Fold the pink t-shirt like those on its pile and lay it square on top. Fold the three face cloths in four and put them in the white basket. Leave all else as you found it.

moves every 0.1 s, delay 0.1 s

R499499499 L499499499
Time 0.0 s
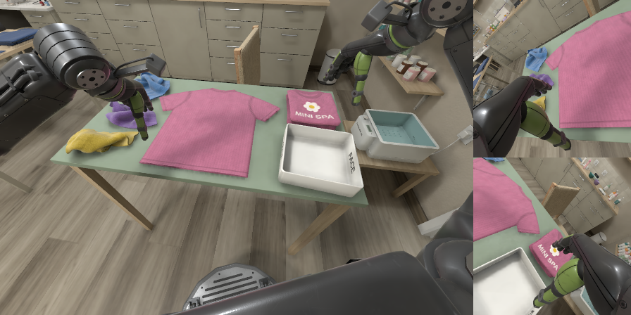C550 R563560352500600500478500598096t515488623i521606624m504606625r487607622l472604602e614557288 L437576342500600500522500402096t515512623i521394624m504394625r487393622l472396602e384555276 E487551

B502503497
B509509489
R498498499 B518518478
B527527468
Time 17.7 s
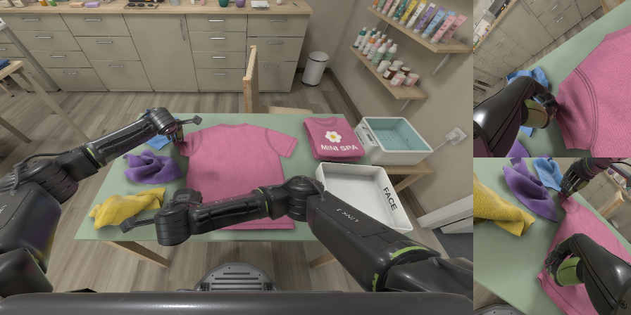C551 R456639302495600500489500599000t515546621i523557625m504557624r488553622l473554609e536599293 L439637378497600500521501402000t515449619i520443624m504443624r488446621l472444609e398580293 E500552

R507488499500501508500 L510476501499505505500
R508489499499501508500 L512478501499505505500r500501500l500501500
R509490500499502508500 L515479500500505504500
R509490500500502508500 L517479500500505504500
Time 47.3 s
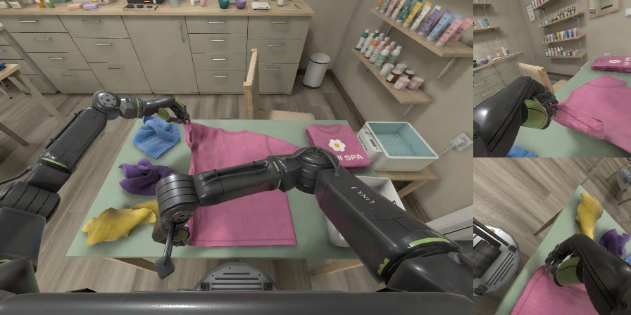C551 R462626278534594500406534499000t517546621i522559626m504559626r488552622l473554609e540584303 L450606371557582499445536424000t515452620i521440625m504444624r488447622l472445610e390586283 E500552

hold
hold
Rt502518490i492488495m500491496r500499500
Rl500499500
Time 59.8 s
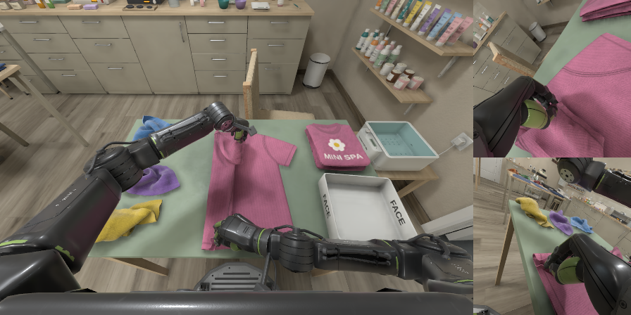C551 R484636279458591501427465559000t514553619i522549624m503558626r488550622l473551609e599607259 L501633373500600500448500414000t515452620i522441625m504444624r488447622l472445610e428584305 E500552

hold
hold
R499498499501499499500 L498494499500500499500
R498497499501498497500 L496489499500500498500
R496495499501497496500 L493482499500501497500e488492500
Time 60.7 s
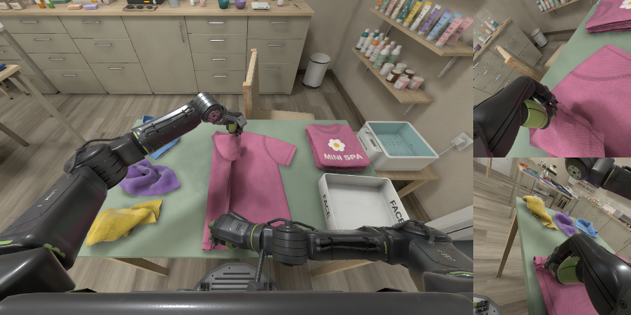C551 R482633279467594500419472551000t514553619i522549624m503558626r488550622l473551609e595606267 L496623373508600501447505415000t515452620i522441625m504444624r488447622l472445610e420581304 E500552

R491491499502493491500 L478474498500502493500
R491492499502493491500 L477478498500502493500
R490493499502493491500 L476481498500502492500
R489493499502493493500 L473483498500503491500
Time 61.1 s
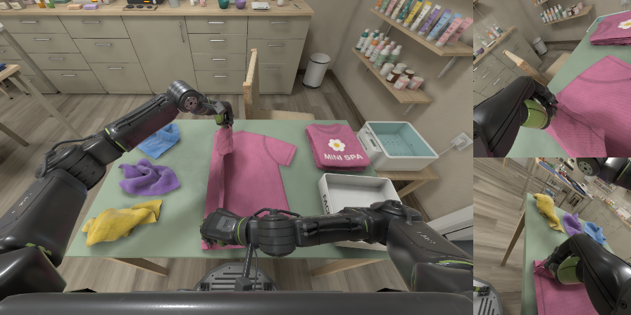C551 R479630279480598500411482542000t514553619i522549624m503558626r488550622l473551609e586604279 L486612372519598500445511417000t515452620i522441625m504444624r488447622l472445610e410579301 E500552

R489493499501493494500 L470485498501503489500
R489494499501493494500 L468487497501503488500
R488494499501493494500 L466489497501503489500
R489495498500493495500 L465491498501503489500
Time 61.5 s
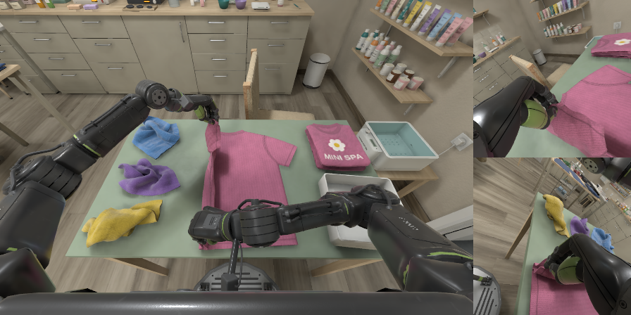C551 R475628279489599500406489533000t514553619i522549624m503558626r488550622l473551609e576601288 L476607372533594500444519419000t515452620i522441625m504444624r488447622l472445610e399580294 E500552

R489496498500493495500 L465494498501503489500
R490498499500494494500e478488515 L468499498501503490500
R490499499500494493500 L470503498501502491500
R491500499500494493500 L471506497500502492500
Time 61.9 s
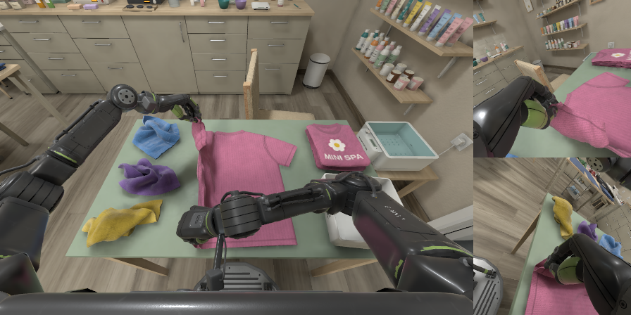C551 R470627278498600500403498523000t514553619i522549624m503558626r488550622l473551609e567597295 L461604371548588500445530422000t515452620i522441625m504444624r488447622l472445610e392583287 E500552

R491500499500495493500 L471509497501502492500e494507489
R491500499500495492500 L472512498501501493500
R491501498500495493500 L473514498501501493500
R492502499499496494500 L474515498500501495500
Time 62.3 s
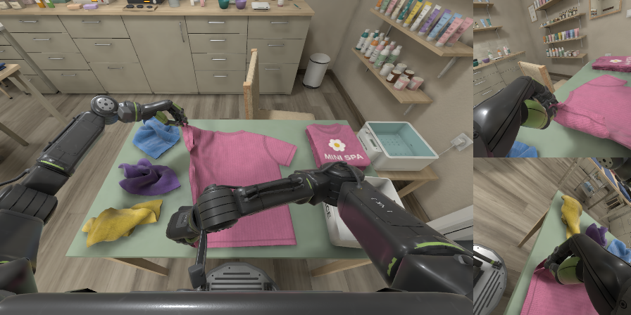C551 R466627278511599500401511513000t514553619i522549624m503558626r488550622l473551609e557593299 L447609371559581499447538424000t515452620i522441625m504444624r488447622l472445610e389586282 E500552

R493502499499497494500 L476517498500501497500t504479489
R494501499500497494500 L479520498500500498500
R494502498500498495500 L480523498
R494502498500498496500 L483521498500500499500i498519493
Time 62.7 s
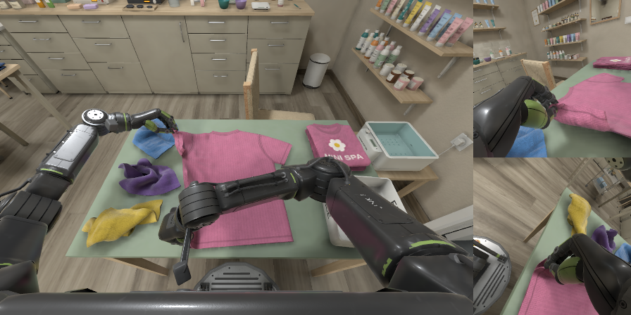C551 R463629278520598500402520508000t514553619i522549624m503558626r488550622l473551609e549590301 L436618370563577499449541424000t515452621i522441625m504444624r488447622l472445610e390590280 E500552

R496502499500498496500 L487518498m501508497
R497501499 L491514499r500501500l500501500
R498500500500500498500 L494510499500500500500t504478488
R500500499500500499500 Li500520492
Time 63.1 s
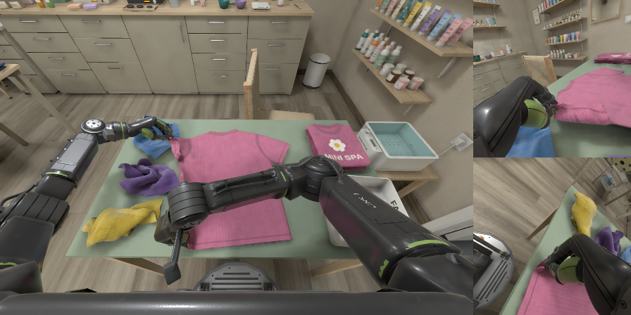C551 R461630278525597500403525506000t514553619i522549624m503558626r488550622l473551609e544589301 L431626370564577499449541424000t514453621i520441626m504444625r488447622l472445610e393592281 E500552

R501499499 L500500499r500501500
Lm500508496
Lt504477488
Ll501501500
hold
R502499499
L502498499m501509496
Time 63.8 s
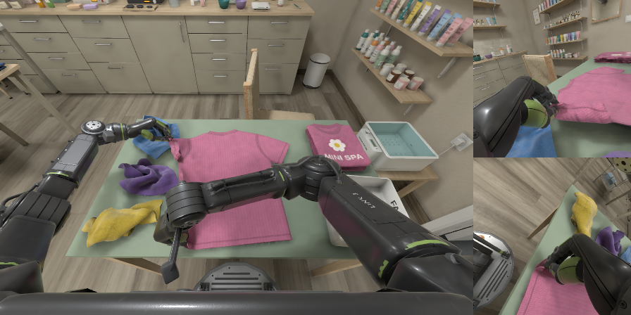C551 R461630278526597500404526506000t514553619i522549624m503558626r488550622l473551609e544589301 L430627370564577499449541424000t516452621i522441626m504444625r488448622l473446610e393592281 E500552

Lr500501500
hold
Lt503477487
hold
L502498499500500501500
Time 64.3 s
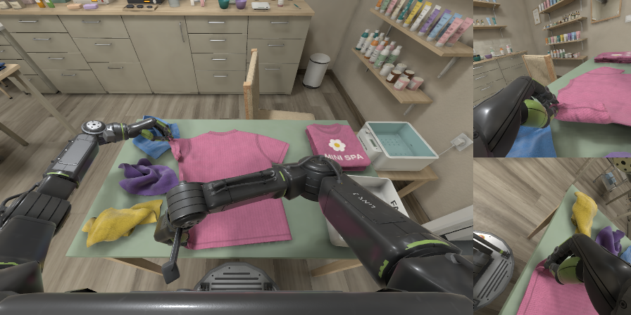C551 R461630278526597500404526506000t514553619i522549624m503558626r488550622l473551609e544589301 L430627370564577499449541424000t516452621i522441626m504445625r488449622l473447610e393592281 E500552

R501499498500500501500 L505497499500499503500
R502498498 L508497499500499505500
R502498499500500502500 L511497499499498508500
R502498499500500503500 L514496500499498511500
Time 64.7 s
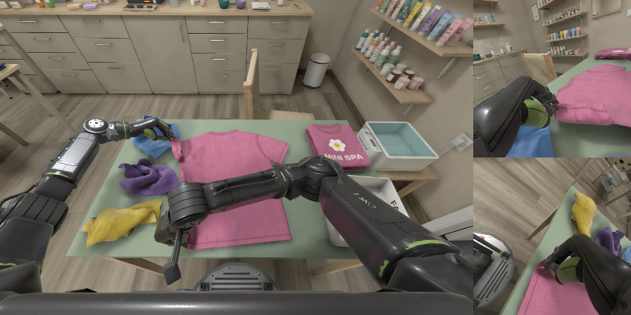C551 R461630278525597500403525506000t514553619i522549624m503558626r488550622l473551609e544589301 L432626370560580499448538424000t516452621i522441626m504445625r488449622l473447610e392592280 E500552

R503498498500501503500 L518496500499497513500e491489499
R504498498500501504500 L521497500499497514500
R504498498500500504500 L522497500498497515500
R505498499500501504500 L523497501498497514500
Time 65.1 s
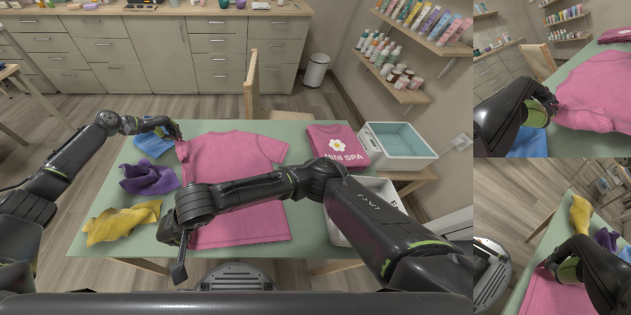C551 R462629278520598499402520507000t514553619i522549624m503558626r488550622l473551609e547591301 L438626371545589500445528421000t516452621i522441626m504445625r488449622l473447610e389588280 E500552

R505498499500502505500 L523498501499496512500
R506499498501503506500 L524499500500496511500
R507499499501504506500 L524499500500497511500
R508499499500504506500 L525500501499497511500
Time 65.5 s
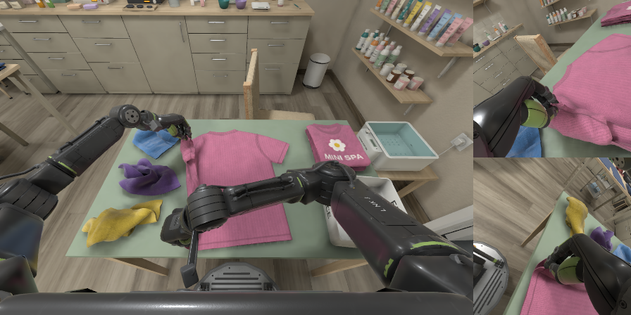C551 R464629277512599500401512510000t514553619i522549624m503558626r488550622l473551609e553593300 L449626371525597500445514417000t516452621i522441626m504445625r488449622l473447610e390584284 E500552

R509499499500504506500 L525501501499496510500
R509499499501504506500 L524502501500496509500
R510500498500505507500 L524501501500497507500
R511501498500507508500 L524501501500498506500
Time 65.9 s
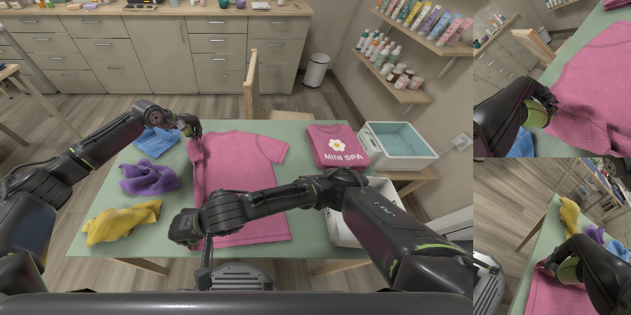C551 R466629277502600500401502517000t514553619i522549624m503558626r488550622l473551609e560596297 L458627372511599500449506414000t516452621i522441626m504445625r488449622l473447610e395583289 E500552

R512502499500508509500 L525502501500498505500
R513503500499508509500 L525502501500498504500
R514504500499508509500 L524503501500498504500
R513504500500508509500 L523503502500498504500e519499512
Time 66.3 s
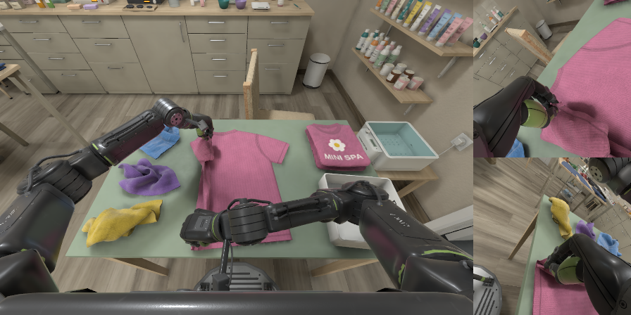C551 R470630277491600499404491527000t514553619i522549624m503558626r488550622l473551609e571601290 L467628373505600500451503413000t516452621i522441626m504445625r488449622l473447610e403584295 E500552

R513504499500507509500 L523503501500498504500e519498511
R513505499499508509500 L523503501
R513505500498508509500 L523504501
R512506500497508509500 L522504501
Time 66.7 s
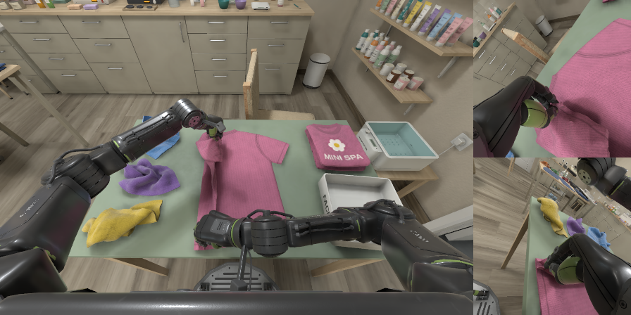C551 R476632278475597500411477540000t514553619i522549624m503558626r488550622l473551609e583605280 L478631374500600500453500412000t516452621i522441626m504445625r488449622l473447610e410584299 E500552

R512506500497508509500 L522504501
R511506499498507509500 L520504501
R510505499498506507500 L517503501
R507504499498505505500 L512502501
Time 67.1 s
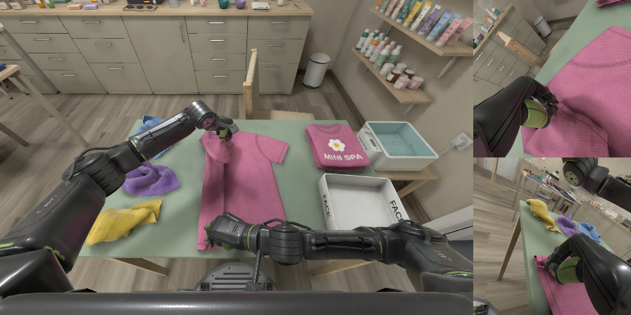C551 R480635278462593500420467550000t514553619i522549624m503558626r488550622l473551609e593607267 L487633375500600500453500412000t516452621i522441626m504445625r488449622l473447610e418585301 E500552

R505503499499504504500 L509501500
R503502499 L505501500
R501501499500501501500
hold
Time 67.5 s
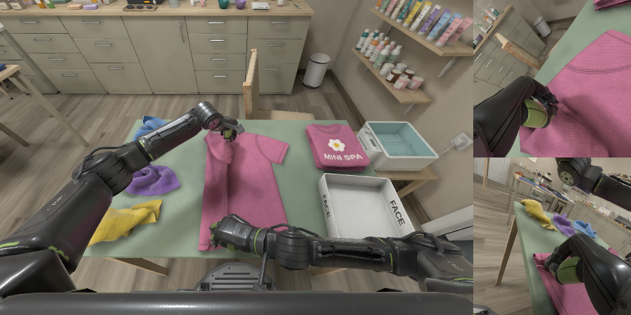C551 R482636278458591501424464554000t514553619i522549624m503558626r488550622l473551609e597608261 L491634375500600500453500412000t516452621i522441626m504445625r488449622l473447610e422586302 E500552

hold
hold
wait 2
R498499499 L499499499
hold
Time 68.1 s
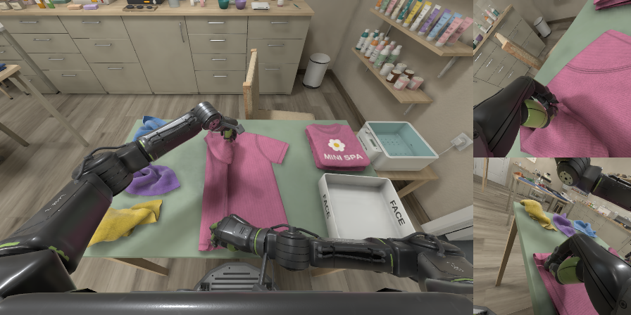C551 R482636278458591501424464554000t514553619i522549624m503558626r488550622l473551609e598608260 L491634375500600500453500412000t516452621i522441626m504445625r488449622l473447610e422586302 E500552

R499499499 L499499499
hold
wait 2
R499498499500499499500 L498493498500501499500
R498496499501498497500 L495488496500501498500
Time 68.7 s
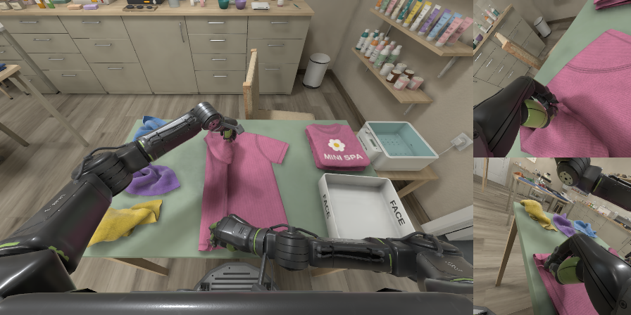C551 R482636278458591501424464554000t514553619i522549624m503558626r488550622l473551609e597608261 L490634375500600500453500412000t516452621i522441626m504445625r488449622l473447610e422586302 E500552

R495494499501497495500 L491481495501502497500
R494493500501497493500 L488477494500503495500
R492492500502496492500e484496527 L485473493500503494500
R491492500502494491500e480494530 L482472492500503493500
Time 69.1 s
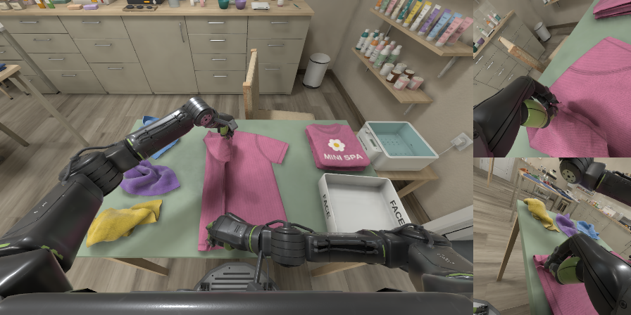C551 R480634278464593500420469551000t514553619i522549624m503558626r488550622l473551609e594608266 L487627373505600500450503413000t516452621i522441626m504445625r488449622l473447610e416584301 E500552

R491492499502494491500e478495528 L480474492500504492500
R491492499502494490500e476495527 L478476493500504492500e474492490
R490492499501494491500 L477480493500504492500
R490492500501494492500 L476482494501504491500
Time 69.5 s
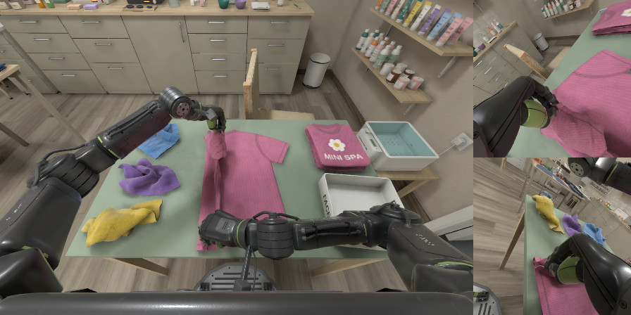C551 R477631278477597500412479543000t514553619i522549624m503558626r488550622l473551609e584605279 L479616370516599500446509416000t516452621i522441626m504445625r488449622l473447610e405581297 E500552

R489493500501493493500 L473486494501504491500
R488493499501492494500 L471487494501503490500
R488493498501492494500 L469488495501503489500
R488494498501493494500 L467491495501504489500
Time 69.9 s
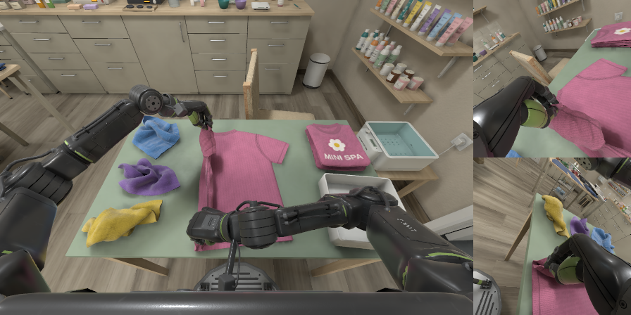C551 R473629278488599500406489533000t514553619i522549624m503558626r488549622l473551609e574602288 L468609368530595500444518419000t516452621i522441626m504445625r488449622l473447610e394581290 E500552

R488496499501493493500 L467495495501503490500
R488498499500493493500 L468499495500503490500
R488499499500493492500 L468504495500503490500
R489500499500493491500 L468509495501502491500
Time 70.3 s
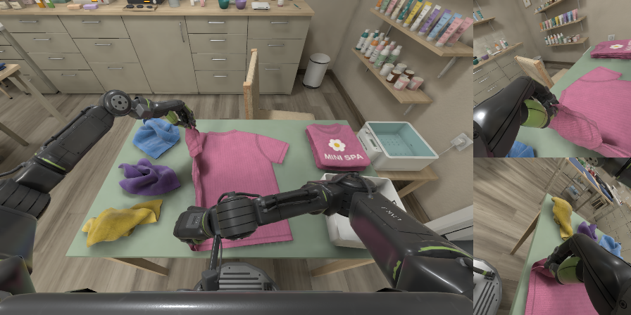C551 R468627278499600500402499522000t514553619i522549624m503558626r488549622l473551609e564598295 L454607367545589499443528422000t516452621i522441626m504445625r488449622l473447610e387583282 E500552

R490501498499493490500 L471513495501502491500
R491502498499494491500 L473515495501502492500
R492502499500495493500 L477517496501501494500
R494502499500496495500 L481517497500500497500
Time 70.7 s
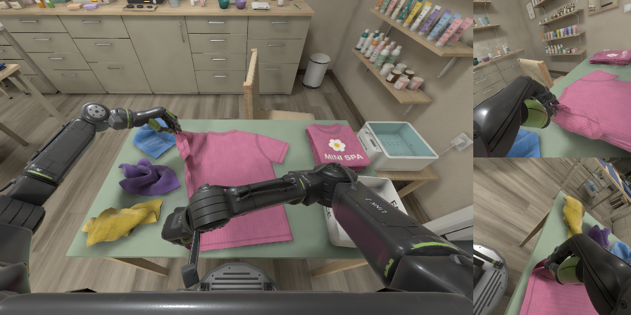C551 R463628278513599499402513512000t514553619i522549624m503558626r488549622l473551609e552593299 L441613365557582499445537425000t516453621i522441626m504445625r488449622l473447610e385588276 E500552

R496501499499497497500 L485515498500500498500
R497501499500498498500 L489514498500500498500
R498500499500499498500 L493511498
R500500499500499498500 L495507499500500499500
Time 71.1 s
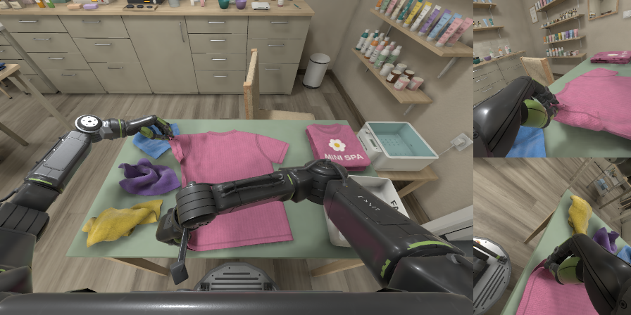C551 R461629278519598499402519507000t514553619i522549624m503558626r488549622l473551609e547592300 L434619365560580499447539425000t516453621i522441626m504445625r488449622l473447610e386591274 E500552

L498503499
hold
hold
hold
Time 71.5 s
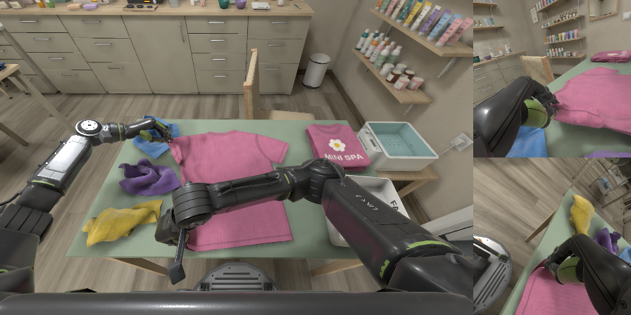C551 R461629278521598500402521506000t514553619i522549624m503558626r488549622l473551609e546591300 L432622364562579499448540425000t516453621i522441626m504445625r488449622l473447610e387592274 E500552

hold
hold
L502498499
R502499499
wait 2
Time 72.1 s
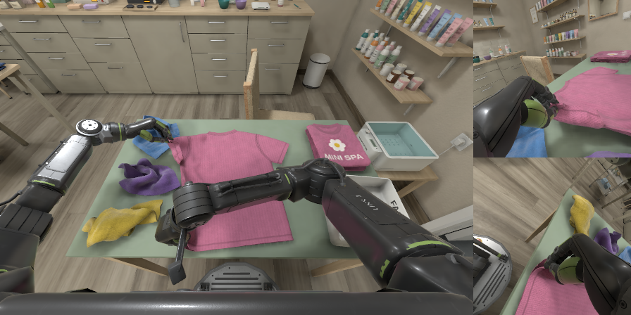C551 R461629278521598500402521506000t514553619i522549624m503558626r488549622l473551609e546591300 L432622364561579499448540425000t516453621i522441626m504445625r488449622l473447610e387592274 E500552

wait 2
L505499499500499502500e497496500
R501499499500500501500 L509499499499499505500
R502499499 L513500500499498508500
R504499499500500502500 L519501500499497511500
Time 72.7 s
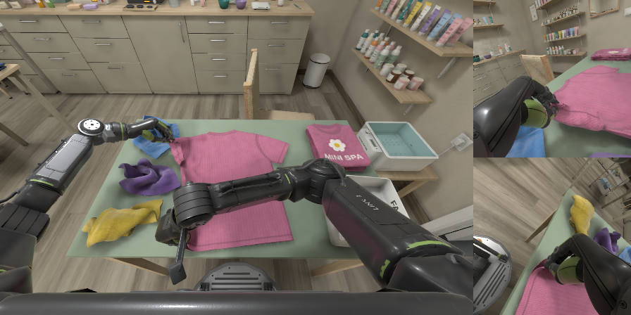C551 R461629278521598500402521506000t514553619i522549624m503558626r488549622l473551609e547591300 L434623364559581499447537424000t516453621i522441626m504445625r488449622l473447610e386591274 E500552

R504498499500501502500 L523501500498497513500
R505498499500501502500 L524501500498497514500
R505499499500501503500 L525502501498496514500
R505499499500502504500 L526502501499496514500
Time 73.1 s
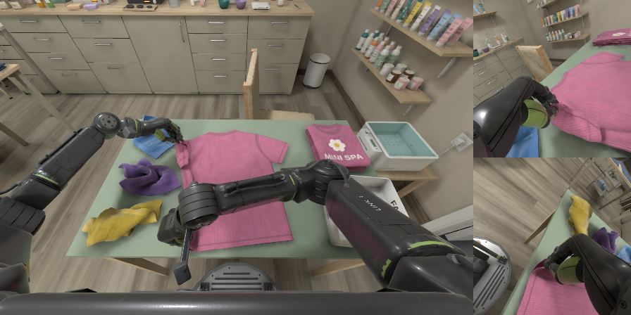C551 R462629278518598499402518507000t514553619i522549624m503558626r488549622l473551609e549592300 L441624365545589499445527421000t516452621i522441626m504445625r488449622l473447610e385587276 E500552

R506498500501503505500 L527502501500497513500
R507498499501504506500 L526502500500498512500
R508499499500504506500 L526502500499498512500
R509499499500504507500 L526502501500497512500
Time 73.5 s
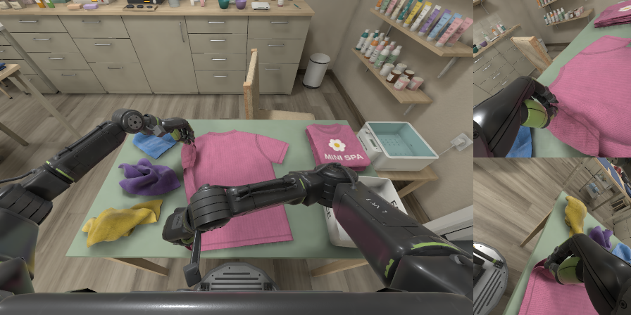C551 R464629278511599500401511511000t514553619i522549624m503558626r488549622l473551609e555594298 L452626365524597499444513418000t516452621i522441626m504445625r488449622l473447610e388585282 E500552

R510499499500506508500 L526502502500498511500
R511500499500507509500 L525502501500499509500
R513502499500508510500 L524503501500500507500
R514504500500509510500 L523504501500500505500e517499514
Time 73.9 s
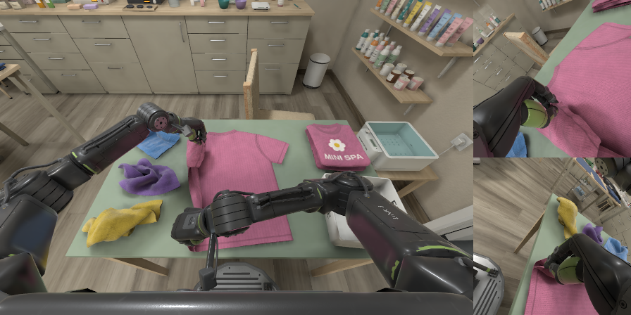C551 R468629278499600499402499519000t514553619i522549624m503558626r488549622l473551609e564598294 L463628366508600500445504416000t516452621i522441626m504445625r488449622l473447610e396584289 E500552

R514505500500509511500 L523503501500500505500
R515505499499509511500 L523502501501500505500
R515505499499508510500 L524503501
R514505500498508510500 L523503501
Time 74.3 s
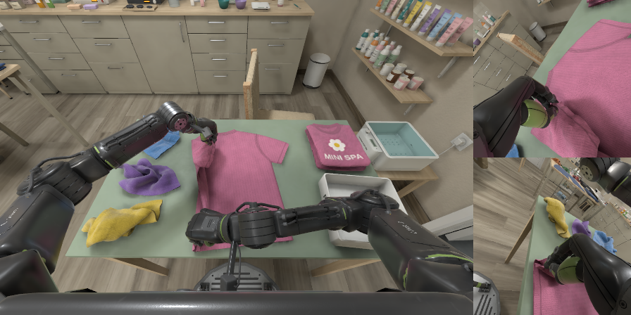C551 R473631278482598500407484533000t514553619i522549624m503558626r488549622l473551609e578604284 L472629367501600500445500416000t516452621i522441626m504445625r488449622l473447610e403584295 E500552

R513505500498508509500e527504476 L520503501
R511505500498507508500 L518502501500500500500
R508504499499505506500 L514501501
R506502499499504504500 L510500500
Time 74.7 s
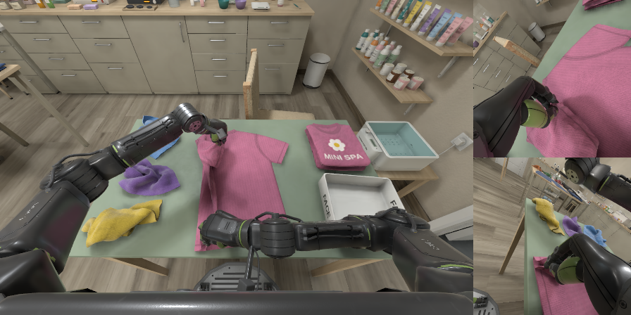C551 R477633279471596500414473543000t514553619i522549624m503558626r488549622l473551609e589606273 L480631368500600500445500416000t516452621i522441626m504445625r488449622l473447610e410586298 E500552

hold
hold
hold
L500499499
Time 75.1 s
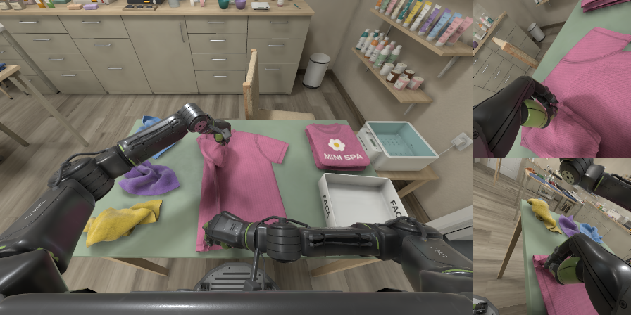C551 R479634279466594500417470547000t514553619i522549624m503558626r488549622l473551609e592607269 L483631368500600500445500416000t516452621i522441626m504445625r488449622l473447610e412586299 E500552

hold
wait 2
R499500500
hold
hold
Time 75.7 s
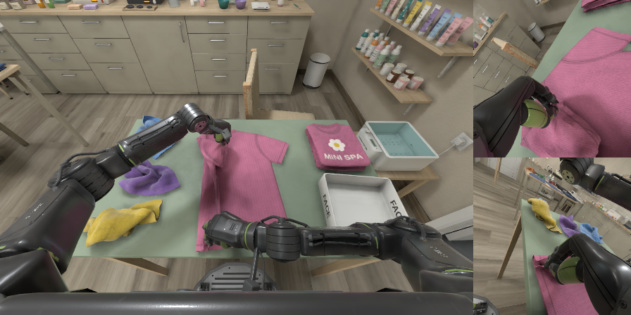C551 R479634279466594500417470547000t514553619i522549624m503558626r488549622l473551609e592607270 L483631368500600500445500416000t516452621i522441626m504445625r488449622l473447610e412586299 E500552

hold
R502500499500501501500 L501501500500501500500
R504501499500502502500 L503504500500502500500
R505502499499503502500 L505506500500503500500
R505502498499503503500 L505506500500504500500
